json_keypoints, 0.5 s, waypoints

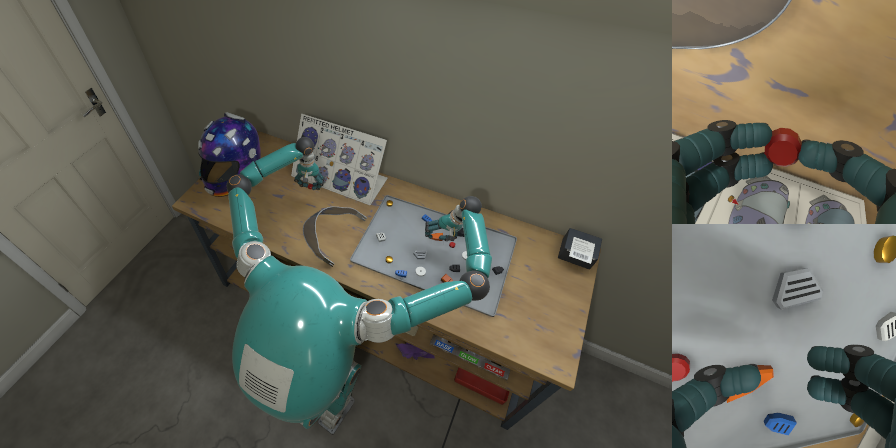R 590 -252 879, -9 40 -91, -36 84 40, 30, tips 0 -24 129, 12 23 131, -12 23 131. L 580 317 901, 0 0 -100, -35 94 0, 16, tips 0 18 129, 12 -16 131, -12 -15 130. Base. Camera -412 -437 2211, 52 33 -79, 49 -87 -5
{"right": {"points": [601.0, -299.7, 988.4, 599.3, -273.1, 868.7, 581.0, -230.9, 888.9], "thumb": [0.0, -24.1, 129.0], "index": [11.5, 23.2, 130.6], "middle": [-11.5, 23.2, 130.9]}, "left": {"points": [580.0, 316.9, 1021.5, 573.5, 333.7, 901.5, 586.1, 299.8, 901.5], "thumb": [0.0, 17.8, 128.8], "index": [11.5, -15.9, 130.6], "middle": [-11.5, -14.8, 130.4]}, "base": [0.0, 0.0, 0.000]}

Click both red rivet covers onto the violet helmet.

{"right": {"points": [638.0, -322.6, 974.7, 653.8, -340.0, 854.4, 620.9, -302.1, 855.0], "thumb": [0.0, -24.3, 129.0], "index": [11.5, 23.3, 130.5], "middle": [-11.5, 22.8, 130.7]}, "left": {"points": [580.2, 317.2, 1021.2, 576.2, 327.0, 901.2, 583.8, 306.8, 901.2], "thumb": [0.0, 5.7, 122.7], "index": [11.5, -3.1, 123.6], "middle": [-11.5, -2.9, 123.5]}, "base": [0.1, -0.1, 0.000]}
